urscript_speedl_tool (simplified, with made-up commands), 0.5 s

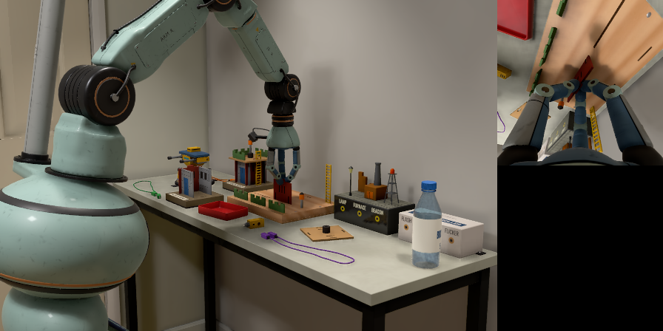R 91 350 1666, 1 100 0, 82 -1 57, 0, tips 0 -9 146, 5 4 145, -5 4 146. Camera 1121, 0 18 98, 100 1 0

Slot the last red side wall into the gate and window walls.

speedl(in_tool([0.003, -0.002, -0.082, 0.00, 0.00, -0.03]), a=5)
rq_move(178)
set_thumb([0.000, 0.003, -0.003])
set_index([-0.004, -0.003, -0.006])
set_middle([0.004, -0.003, -0.006])
